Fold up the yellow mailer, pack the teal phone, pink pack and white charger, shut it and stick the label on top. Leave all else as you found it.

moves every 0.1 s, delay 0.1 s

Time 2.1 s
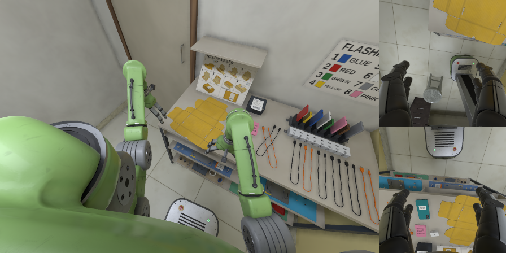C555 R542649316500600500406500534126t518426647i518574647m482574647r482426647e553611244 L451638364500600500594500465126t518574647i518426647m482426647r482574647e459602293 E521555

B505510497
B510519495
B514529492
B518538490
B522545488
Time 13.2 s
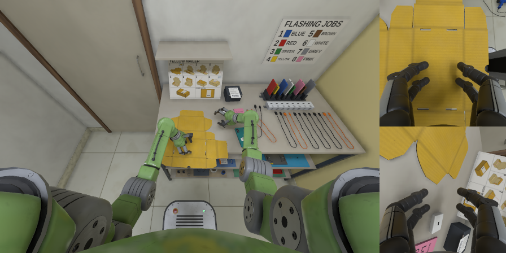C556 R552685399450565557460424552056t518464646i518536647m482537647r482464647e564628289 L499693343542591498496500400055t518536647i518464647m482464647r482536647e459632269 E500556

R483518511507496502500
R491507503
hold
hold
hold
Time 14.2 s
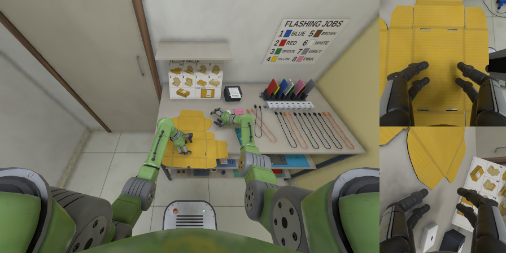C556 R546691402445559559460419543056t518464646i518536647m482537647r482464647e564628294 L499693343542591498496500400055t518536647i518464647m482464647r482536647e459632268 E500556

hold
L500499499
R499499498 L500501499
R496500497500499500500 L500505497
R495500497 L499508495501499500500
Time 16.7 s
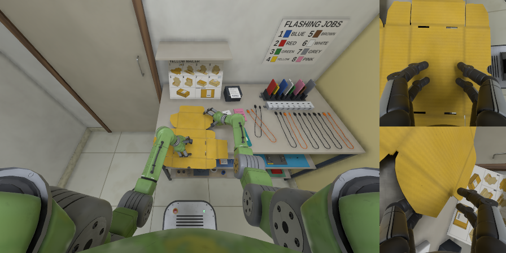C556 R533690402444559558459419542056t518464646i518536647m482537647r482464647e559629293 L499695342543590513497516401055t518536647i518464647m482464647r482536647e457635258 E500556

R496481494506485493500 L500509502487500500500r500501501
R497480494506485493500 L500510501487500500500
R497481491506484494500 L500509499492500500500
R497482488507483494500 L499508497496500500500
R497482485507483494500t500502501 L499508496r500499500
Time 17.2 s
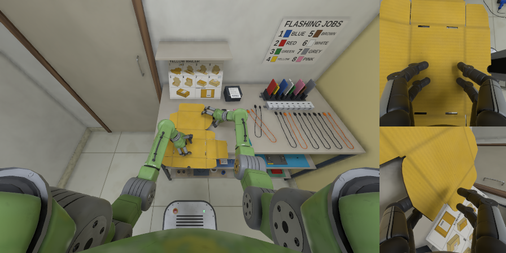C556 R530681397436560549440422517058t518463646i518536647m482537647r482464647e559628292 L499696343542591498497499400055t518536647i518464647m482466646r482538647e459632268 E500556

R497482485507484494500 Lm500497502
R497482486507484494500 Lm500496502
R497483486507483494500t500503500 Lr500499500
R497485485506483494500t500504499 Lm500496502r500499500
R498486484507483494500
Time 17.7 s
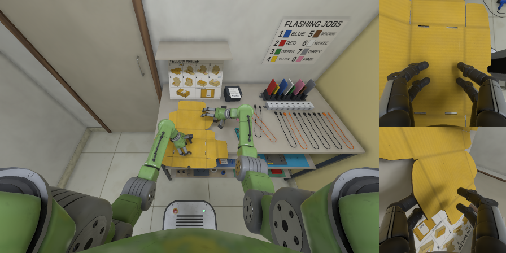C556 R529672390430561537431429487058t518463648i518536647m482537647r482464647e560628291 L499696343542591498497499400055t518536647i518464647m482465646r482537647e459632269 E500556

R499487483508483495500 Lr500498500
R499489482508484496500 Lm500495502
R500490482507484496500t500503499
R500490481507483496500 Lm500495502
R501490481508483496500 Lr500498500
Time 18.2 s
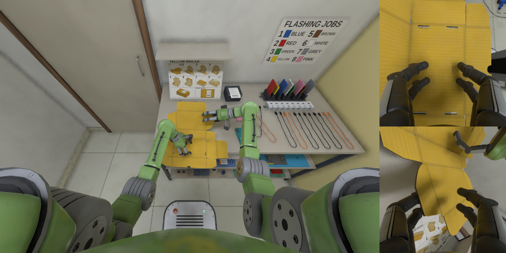C556 R529666380426562525434439456056t518464647i518536647m482537647r482464647e561628289 L499696343542591498497499400055t518536647i518464647m482465646r482537647e459632269 E500556

R501492481508483496500 Lm500494502
R501493480508483497500
R501494478508484498500 Lr500497500
R502495478509484498500
R502496478509483498500 Lm500493502
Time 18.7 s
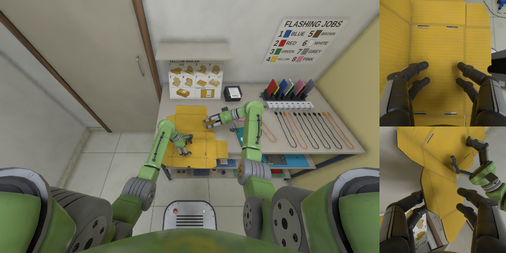C556 R530662369424563512449452429056t518464646i518536647m482537647r482464647e562627287 L499696343542591498497499400055t518536647i518464647m482465646r482537646e459632269 E500556

R502496478509483498500
R502496480508485499500
R501498487504490499500
R500500498501497500500
R498506518496505501500 Lm500493503
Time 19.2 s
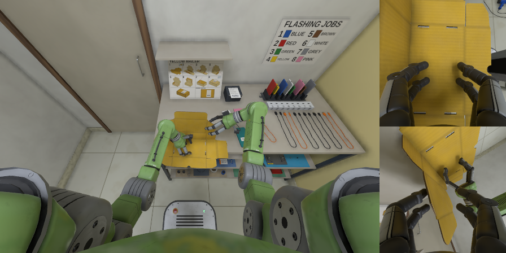C556 R531660360423564503467464413056t518464646i518536647m482537647r482464647e562628284 L499696343542591498497500400055t518536647i518464647m482465646r482536646e459632269 E500556

R498511536492511501500
R498514542491515501500
R498516539491516501500
R498518532491517501500 Lm500491502
R498518527492517501500t501501501 Lr500499501
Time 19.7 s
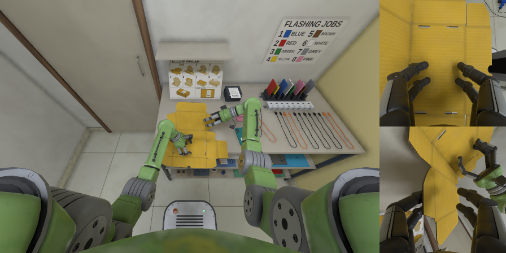C556 R530667378423563509451451427055t518465646i518536647m482537647r482464647e563624295 L499696343542591499497500400055t518536647i518464647m482466647r482535646e459633268 E500556

R497518524492517502500t501500501
R498517522492516502500 Lm500490502
R499511515495511501500 Lm500490501r500501500
Rt499499500
Lr500502500
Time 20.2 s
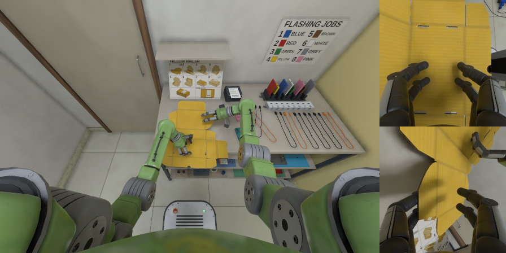C556 R529675388424563519438442447055t519465647i518536647m482537647r482464647e563622301 L499696343542591499497500400055t518536647i518464647m482465647r482534647e459632269 E500556

Lm500489501
L498506497t500497499i500503500m500498501r500497500
L491494500499500500500t500494499i500508500m500504500r500495500
L480483504500500500500t500495500i500505500
L466483508t500496500i500505500m500505500r500495500
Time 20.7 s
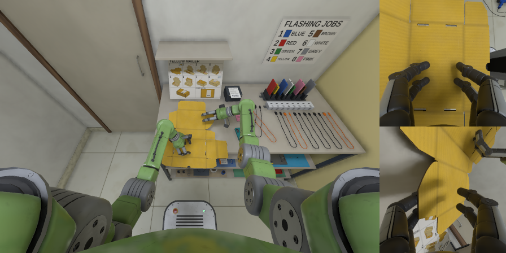C556 R529675388425563520438442448056t518464647i518536647m482537647r482464647e563623300 L496694343542591498497500400047t518532646i518468647m482465647r482531646e458632268 E500556

R499499498 L453492507t500496500i500505500m500505500r500496500
L448498506t500496500m500505500
L448499506t500500501i500501500m500502500r500499500
L448500507t500494499i500509498m500510498r500490498
L449501507t500499500i500501500m500502500r500499500
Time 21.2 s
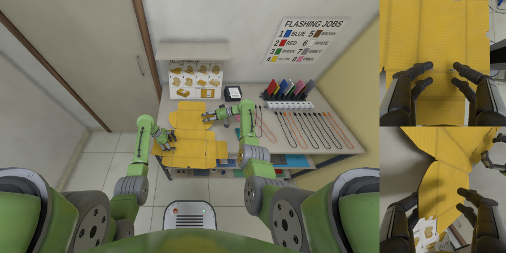C556 R529675388425563520438442448056t518464647i518536647m482537647r482464647e563623300 L472691346543590498497500400038t518528647i518473647m482472647r482527646e453630270 E500556

L453504507t500494498i500508498m500508498r500493498
L460509505t500502501i500497501m500498501r500504501
L474515502
L488518500t500503501
L497513499
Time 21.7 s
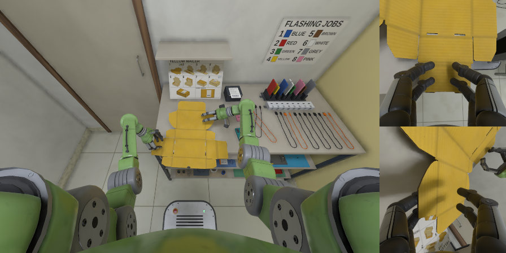C556 R529675388425563520437442448056t518464647i518536647m482537647r482464647e563623300 L452696349543590498497499400034t518526647i518476646m482476646r482525646e446629276 E500556

hold
Lm500497501
hold
R498498498501499499500 Lr500501502
R498490486505492498500 Lm500496502r500501502
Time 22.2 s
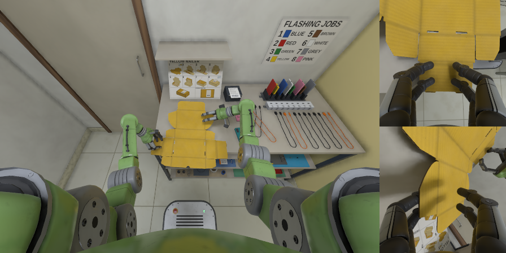C556 R529675388425563520438442447056t518464647i518536647m482537647r482464647e562623301 L451696350542591499497500400035t518526647i518475647m482476646r482526645e445629278 E500556

R498482473509483497500
R498478467511479496500 Lm500495502
R498478465512479497500t500500499 Lr500501502
R498482462513479497500 Lm500494502
R498487459514480498500
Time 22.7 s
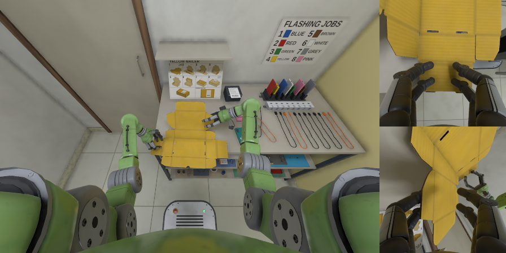C556 R529665373424564509455458421057t518463647i518536647m482537647r482464647e562626293 L451696350542591499497500400035t518526647i518475647m482476646r482526646e445629278 E500556

R498492456515481498500 Lr500502503
R497496454515482499500i500498500m500498500r500502500 Lm500493503
R497503454516483499500t500505500i500492499m500492499r500508499
R498510455517483499500t500509499i500487498m500487498r500514498 Lm500493502
R498517456517483499500t500510498i500487497m500487497r500514497
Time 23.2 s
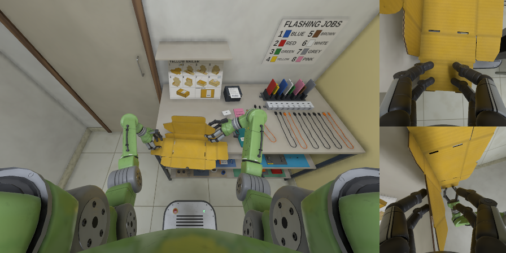C556 R529663350424565505482487403052t518464646i518532646m482532647r482467646e559632275 L451696351541591499497500400035t518526647i518475647m482475647r482525647e445629278 E500556

R497521458517483499500t500505499i500495499m500495499r500505499 Lm500492502
R497526461517484499500t500506500i500496500m500496500r500504500 Lr500503502
R498530464516484499500t500503501i500500501m500500501r500500501
R499533469515485499500i500500501m500500501r500501501 Lr500504502
R499534474514487499500t500497500i500507501m500507501r500494501
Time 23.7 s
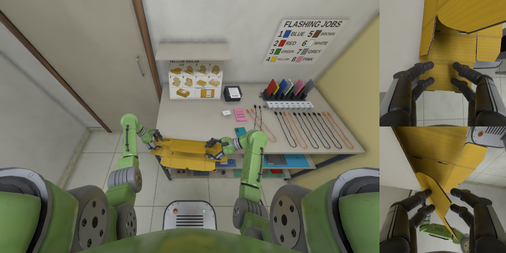C556 R530676329424565503511519402035t518472646i518523645m482523645r482476645e555639255 L451696351541591499497500400035t518526647i518475647m482475647r482525647e445629279 E500556

R498523484509492499500t500491501i500513501m500512501r500489501
R498509494t500491501 Lm500492502
Rt500493500 Lr500505502
Ri500503500m500503500r500497500 Lm500492501
hold
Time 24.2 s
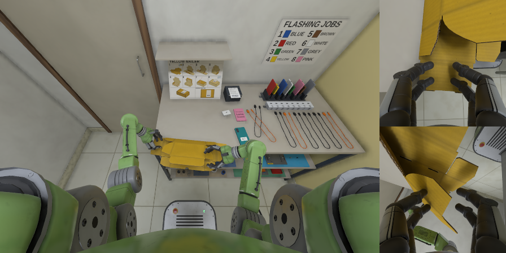C556 R530684323424565504520530407057t518462646i518536646m482535647r482465647e553641248 L450696351541591499497500400035t518526647i518475647m482474647r482525647e445629279 E500556

Lr500506501
R498498503498501500500t501500501
R496482509492508501500
R494466517485516502500t501501501 Lm500492502r500506502
R495463528481519502500t500502501 Lr500506502
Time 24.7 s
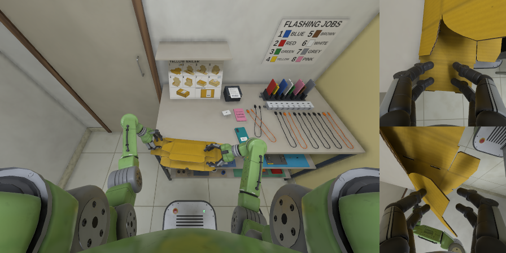C556 R529679325424565506512523403059t519461647i518536646m482535647r482464646e553641248 L451696351541591499497500400035t518526647i518475647m482474646r482525646e445629278 E500556

R498468536479519502500e510494533 Le500501499
R500473541478519503500t500503500 Lr500507503
R501477544478519503500t500503499
R502484546479520503500 Lm500492503
R503492547480520502500t499502499 Lr500507503
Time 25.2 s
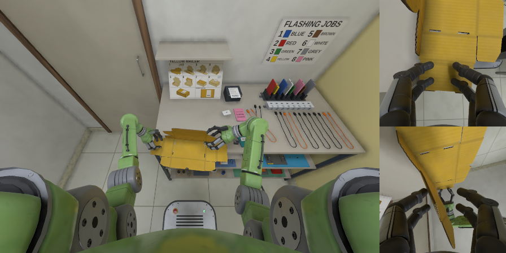C556 R529664345424564507478483404056t519464647i518536646m482536647r482464646e557636265 L451696351541591499497500400035t518526647i518475647m482474646r482525646e445629278 E500556

R503498548481521502500t499500500 Lr500507503
R506502547482522503500
R517506542484524503500t500499500
R528509534487525502500 L502507496m500491503
R537505517490521502500 L509493492500502499500e504504493
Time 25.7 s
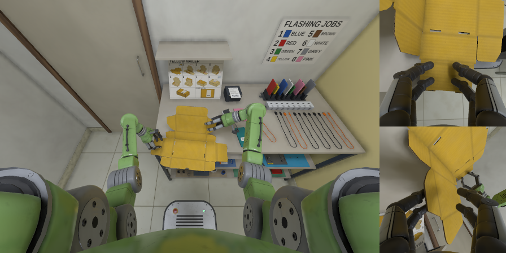C556 R534664369425564514446452431056t518464647i518536646m482536647r482464646e562629285 L451696350541591499497500400035t518526647i518475647m482475647r482526647e445629278 E500556

R542501499491518502500 L518478487501504500500m500490502r500507502e508503486
R536504481487518498500 L532474483504504503500m500498500r500500499
R526511466480519493500e496506477 L545482476507502507500m500505498r500496498
R513518457475519490500 L549491468512500508500m500507498r500495498
R502522456473518487500 L544496463516500508500m500506498
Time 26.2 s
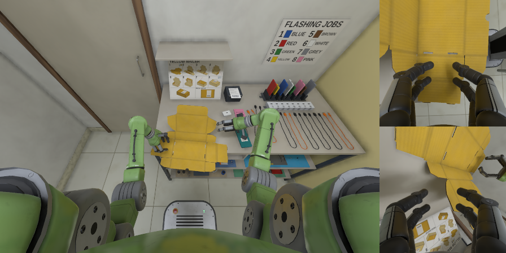C556 R552669362435573521425441470056t518464646i518536646m482536647r482464646e565630279 L466689342534594504493507401035t518526647i518475647m482469648r482529647e452632265 E500556

R487526462474516483500 L532500456522501507500
R473527471478514480500 L521502450527503506500r500499500
R458524485486509478500 L515502446529504505500
R450519497493503477500 L512503447529504505500
R449517503497500479500 L512508455526503505500
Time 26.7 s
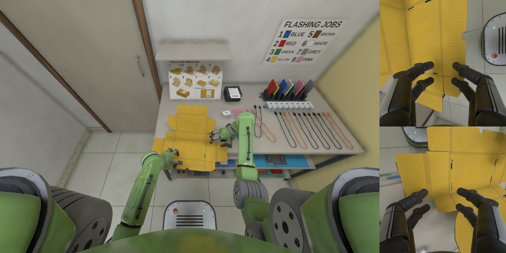C556 R540683348468595504406468509056t518464646i518536646m482536647r482464646e556632270 L480689319522587544486547413036t518526647i518474647m482474647r482526647e450633222 E500556

R453516504498500481500 L514514465521503504500
R459520504499500483500 L517523478515503501500
R466526504499500486500e489499506 L518533493e477514524
R478522503499500492500 L514529501502501500500
R492510501 L507513501
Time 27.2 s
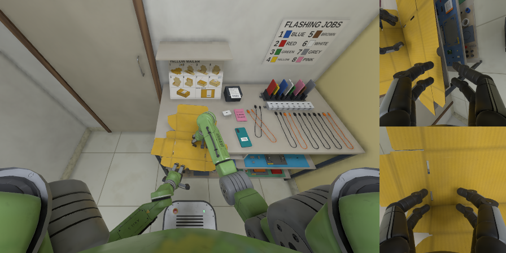C556 R520693349500600500400500509056t518464646i518536646m482536647r482464646e546630275 L489699308520573565480568429036t518526647i518474647m482474647r482526647e424628215 E500556

R500501499
L501500497
R501499498501500500500
hold
R500500500
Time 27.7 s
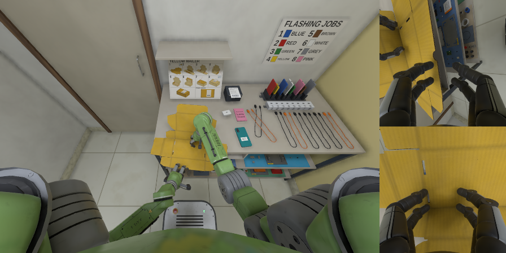C556 R518695350501600501400501509056t518464646i518536646m482536647r482464646e544630277 L489700308519573565479568430036t518526647i518474647m482474647r482526647e424631217 E500556

R500504500 L501500505
R501511499 L502500513
R501516498 L502499519
R501517498 L502499520
R502516497 L502491517
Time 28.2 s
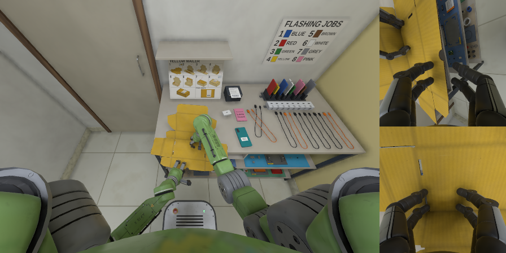C556 R518698350500600501400500509055t518464646i518535646m482535646r482464646e544631277 L490700314520573565479568430036t518526647i518474647m482474647r482526647e429632217 E500556

Rm500502501 L501481512
Ri500501502 L501473511
L502472514
Rt500501501i500502502m500503501r500500501 L503473519t500497499r500496499
L504476525i500502500m500502500
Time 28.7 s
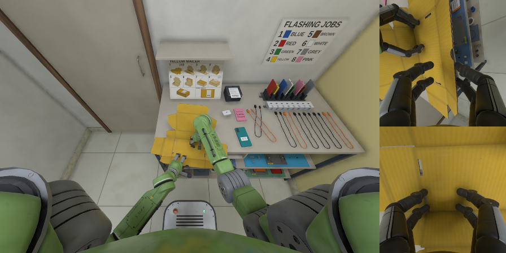C556 R518698351500600502400500509055t518464646i518535645m482534646r482464646e544631278 L490690321519574565479568429038t518529647i518474647m482474647r482532648e435633218 E500556

Ri500502502 L505483530t500493498i500508498m500508498r500487497
Ri500502503 L505491533t500490497i500514496m500514496r500480495
Rm500504501 L505500535t500489497i500516495m500516495r500477494
L505508534t500496499i500506498m500506498r500487497
Ri500503503 L504508526t500507502i500488503m500488503r500500501
